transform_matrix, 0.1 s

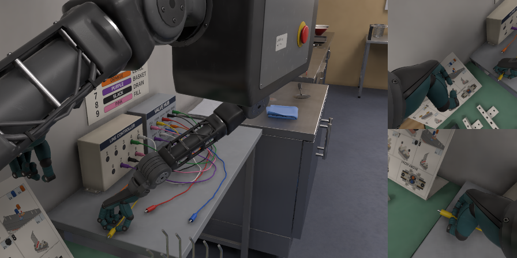R 351 57 -4, -10 28 -95, 94 34 0, 0, tips 18 35 106, 19 56 108, 6 43 74, -10 40 66. L 334 258 266, -21 0 -98, -98 1 21, 8, tips 17 -30 107, 18 -64 108, 6 -44 74, -10 -40 66. Base. Camera -306 647 672, 50 -77 -39, -84 -55 0
right matrix: -0.325 0.940 -0.101 0.351 0.896 0.340 0.284 0.057 0.301 0.002 -0.954 -0.004; gripper: 0.000; thumb: 0.018 0.035 0.106; index: 0.019 0.056 0.108; middle: 0.006 0.043 0.074; ring: -0.010 0.040 0.066
left matrix: -0.005 -0.977 -0.212 0.334 -1.000 0.006 -0.004 0.258 0.005 0.212 -0.977 0.266; gripper: 0.008; thumb: 0.017 -0.030 0.107; index: 0.018 -0.064 0.108; middle: 0.006 -0.044 0.074; ring: -0.010 -0.040 0.066
base: 0.000 0.000 0.000

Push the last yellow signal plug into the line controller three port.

right matrix: -0.325 0.940 -0.101 0.350 0.897 0.340 0.283 0.057 0.301 0.002 -0.954 -0.002; thumb: 0.018 0.046 0.100; index: 0.020 0.048 0.102; middle: 0.006 0.043 0.071; ring: -0.010 0.040 0.063
left matrix: -0.005 -0.977 -0.213 0.334 -1.000 0.006 -0.004 0.258 0.005 0.212 -0.977 0.266; gripper: 0.009; thumb: 0.017 -0.029 0.107; index: 0.017 -0.064 0.108
